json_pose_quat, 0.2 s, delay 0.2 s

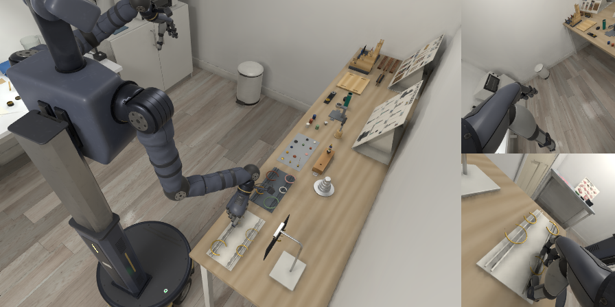R 188 -476 809, -1 0 -100, -100 7 1, 29, tips 16 16 107, 16 78 107, 6 44 74, -10 40 66, -21 39 60. L 547 43 1322, 0 0 -100, -100 0 0, 96, tips 15 12 123, 21 -106 124, 4 -106 125, -13 -107 122, -28 -104 102. Base. Camera -421 -689 1945, 61 27 -74, 43 -90 3
{"right": {"position": [0.188, -0.476, 0.809], "rotation": [0.004, 0.683, -0.730, -0.005], "gripper": 0.029, "thumb": [0.016, 0.016, 0.107], "index": [0.016, 0.078, 0.107], "middle": [0.006, 0.044, 0.074], "ring": [-0.010, 0.040, 0.066], "little": [-0.021, 0.039, 0.060]}, "left": {"position": [0.547, 0.043, 1.322], "rotation": [0.000, 0.707, -0.707, 0.000], "gripper": 0.096, "thumb": [0.015, 0.012, 0.123], "index": [0.021, -0.106, 0.124], "middle": [0.004, -0.106, 0.125], "ring": [-0.013, -0.107, 0.122], "little": [-0.028, -0.104, 0.102]}, "base": [0.000, 0.000, 0.000]}

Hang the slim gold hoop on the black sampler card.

{"right": {"position": [0.188, -0.476, 0.807], "gripper": 0.022, "thumb": [0.017, 0.021, 0.107], "index": [0.017, 0.073, 0.107], "middle": [0.006, 0.044, 0.073]}, "left": {"position": [0.546, 0.042, 1.322]}}
